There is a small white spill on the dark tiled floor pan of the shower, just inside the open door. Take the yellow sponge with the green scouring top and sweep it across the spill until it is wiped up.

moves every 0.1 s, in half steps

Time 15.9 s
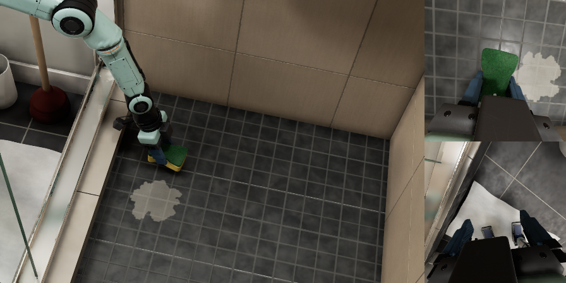C555 R389866428500600500417500444094e370736439 L505905513531595491472500404047e452784524

hold
L506506544500488498500
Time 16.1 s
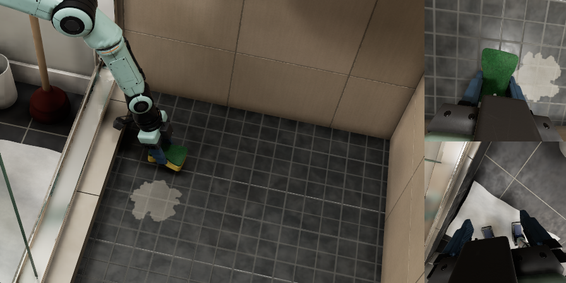C555 R389866428500600500417500444094e370736439 L505905513531595491473500404047e452783524

L511512586500474496500
L515516625500464494500
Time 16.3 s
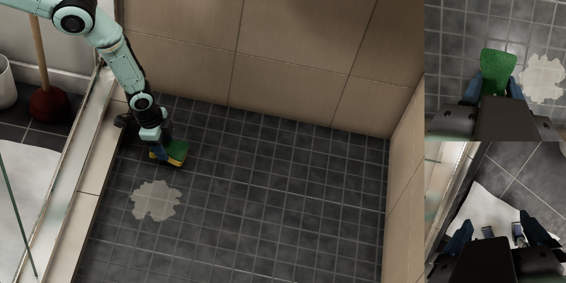C555 R389866428500600500417500444094e370736439 L506906519533594493478501402047e452785527

L515518625498462492500
L513524618498466494500
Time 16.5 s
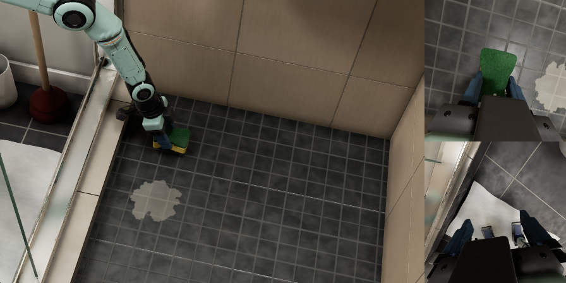C555 R389866428500600500417500444094e370736439 L507908530535594497489500401047e451787533

L510532598498474494500
L507538568500484498500
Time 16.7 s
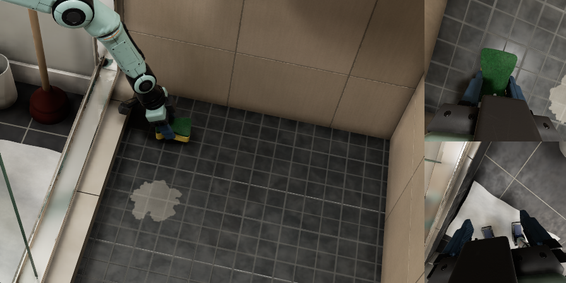C555 R389866428500600500417500444094e370736439 L508910539537593499498500400047e448791537

L504538540
L503526516
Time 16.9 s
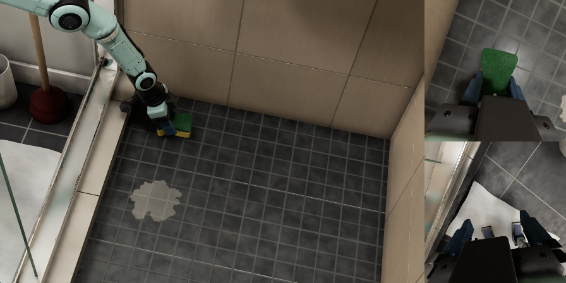C555 R389866428500600500417500444094e370736439 L509913544537593500502500400047e445797538

L500514504
hold
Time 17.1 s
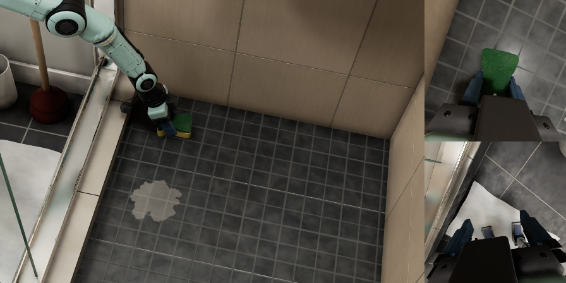C555 R389866428500600500417500444094e370736439 L509915544537593500502500400047e444799538

hold
hold
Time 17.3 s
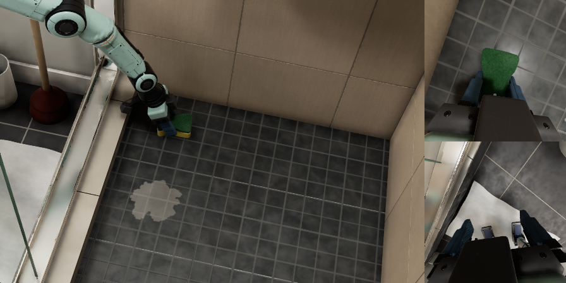C555 R389866428500600500417500444094e370736439 L509915544537593501502500400047e444800538

L500500500500500500540
L500500500500500500540
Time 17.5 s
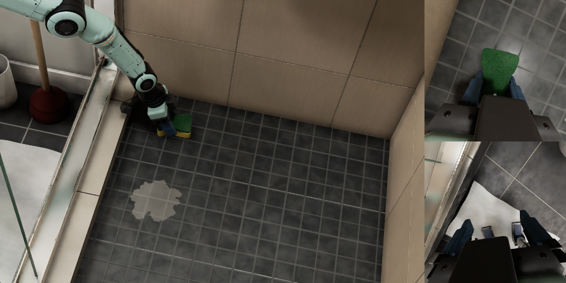C555 R389866428500600500417500444094e370736439 L509915544537593501502500400049e444800538

L500500500500500500540
L500500500500500500514
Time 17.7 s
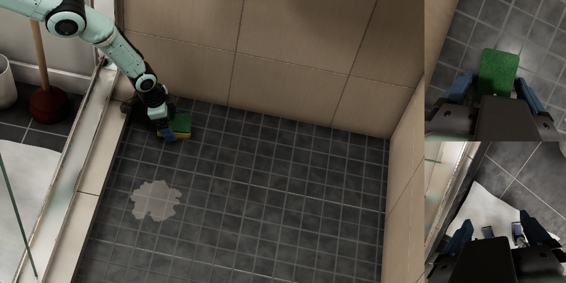C555 R389866428500600500417500444094e370736439 L509915544537593501502500400090e444800538

hold
hold
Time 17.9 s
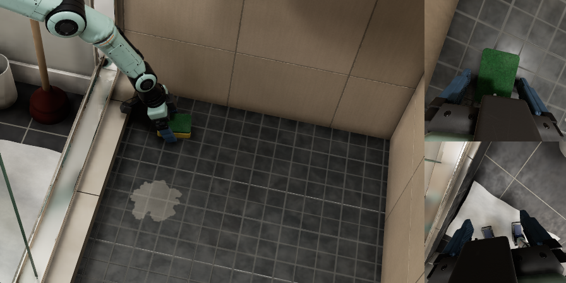C555 R389866428500600500417500444094e370736439 L509915544537593501502500400094e444800538

L496486502
L486462503
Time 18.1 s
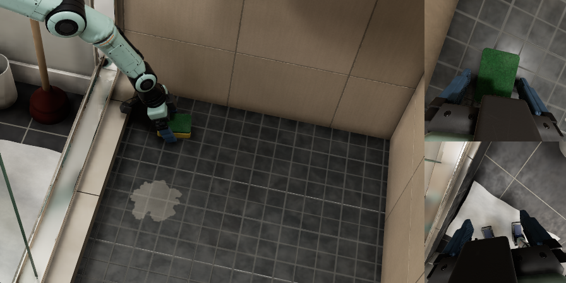C555 R389866428500600500417500444094e370736439 L509915544537593501502500400094e444799538

L478436503
L466414499500500502500
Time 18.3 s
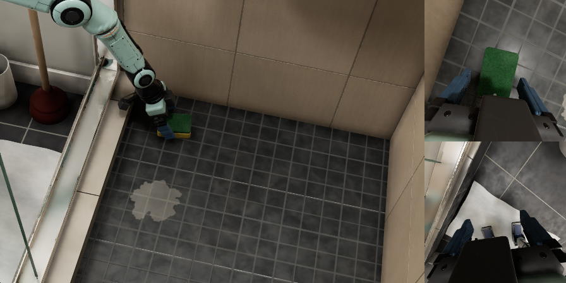C555 R389866428500600500417500444094e370736439 L507910545537593501502500400094e448791541

L460400496500500508500
L452388494499502518500
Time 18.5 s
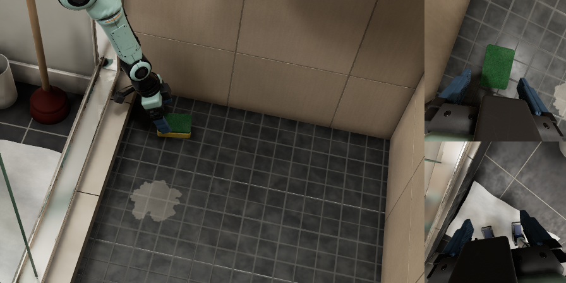C555 R389866428500600500417500444094e370736439 L504902545536593501502500400094e452779544

L448382492499502528500
L458408498499500526500
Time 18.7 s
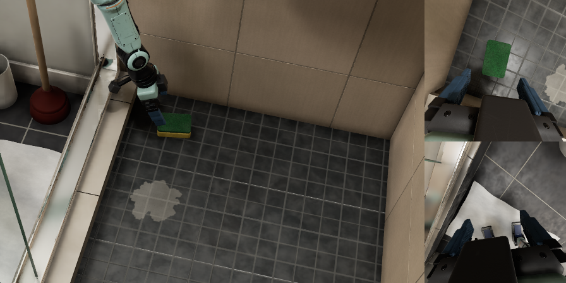C555 R389866428500600500417500444094e370736439 L500892544530595500501500400094e454766543

L474448497
hold
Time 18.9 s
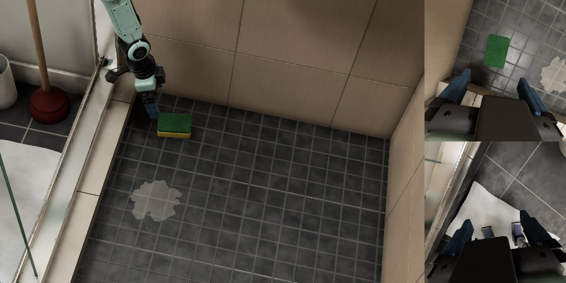C555 R389866428500600500417500444094e370736439 L497886544524597500501500400094e455759541

hold
L500500500
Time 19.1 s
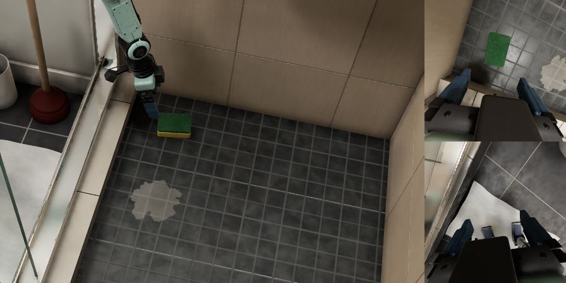C555 R389866428500600500417500444094e370736439 L496885544523597500501500400094e455759541

hold
hold
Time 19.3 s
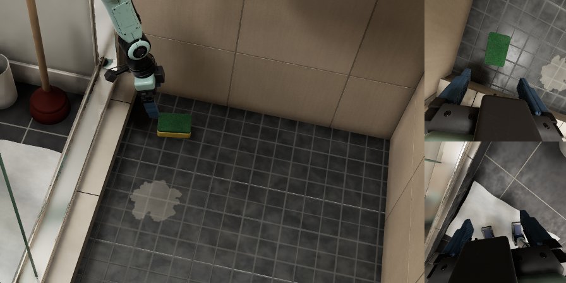C555 R389866428500600500417500444094e370736439 L496885544523597500501500400094e455759541

hold
hold
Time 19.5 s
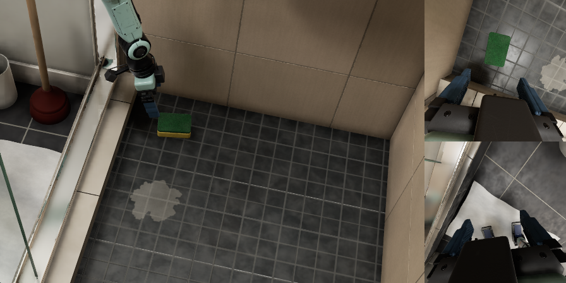C555 R389866428500600500417500444094e370736439 L496885544523597500501500400094e455759541

hold
hold
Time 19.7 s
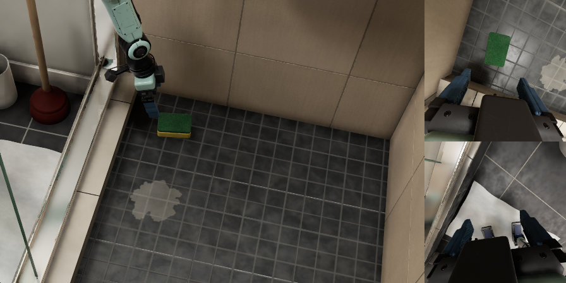C555 R389866428500600500417500444094e370736439 L496885544523597500501500400094e455759541

hold
hold
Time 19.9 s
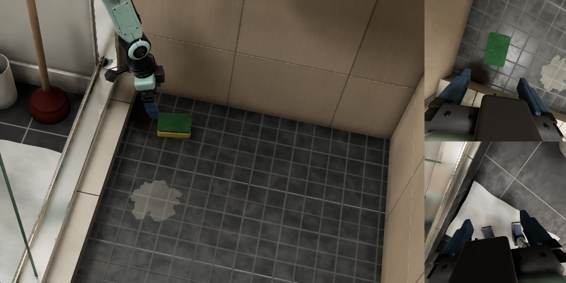C555 R389866428500600500417500444094e370736439 L496885544523597500501500400094e455759541

hold
hold
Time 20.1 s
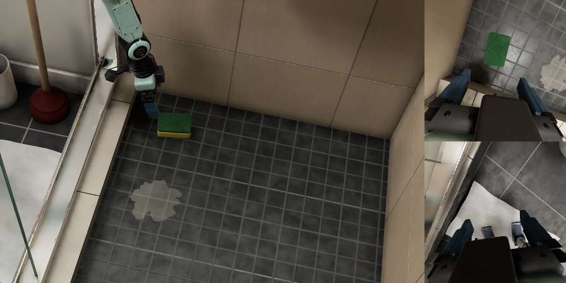C555 R389866428500600500417500444094e370736439 L496885544523597500501500400094e455759541

hold
hold
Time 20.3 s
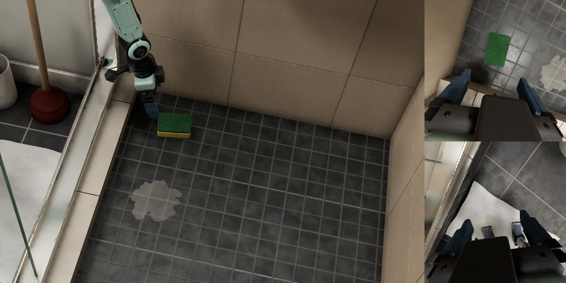C555 R389866428500600500417500444094e370736439 L496885544523597500501500400094e455759541

done
